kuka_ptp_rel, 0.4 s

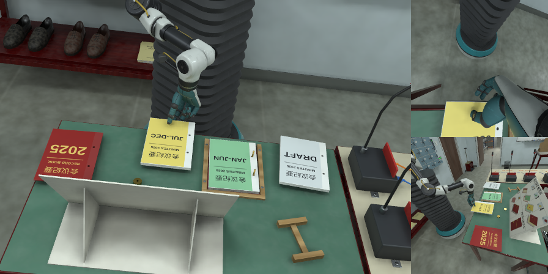R joints 0 42 88 43 -91 -100, 317 -527 27, 5 -59 -81, -16 80 -58, 33, tips 15 23 125, 24 71 125, 6 71 125, -10 40 66, -21 39 59. Torso joints 430. Base. Camera 1089 -1397 991, -44 61 -66, 74 66 11

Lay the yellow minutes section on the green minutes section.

PTP_REL {A1 2.63, A2 -0.11, A3 -4.20, A4 -0.29, A5 0.48, A6 -2.80}
GRIP(31.9)
SET_thumb({thumb_x -0.1, thumb_y 2.0, thumb_z 0.0})
